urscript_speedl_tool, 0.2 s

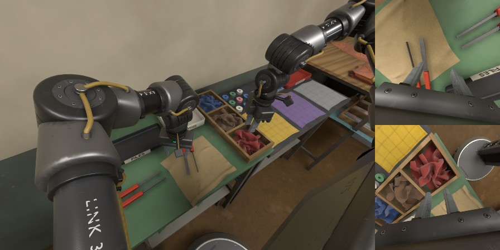R 265 473 440, 1 100 0, 13 0 -99, 29. L -16 554 356, 0 100 0, -99 0 11, 63. Base. Camera 615, 3 74 67, 100 -5 0

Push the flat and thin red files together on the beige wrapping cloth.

speedl(in_tool([0.000, 0.000, 0.000, 0.00, 0.00, 0.00]), a=5) # right
rq_move(189) # right
speedl(in_tool([-0.118, -0.088, -0.003, -0.03, -0.01, -0.51]), a=5) # left
rq_move(98) # left
set_base([0.000, 0.000, 0.00])
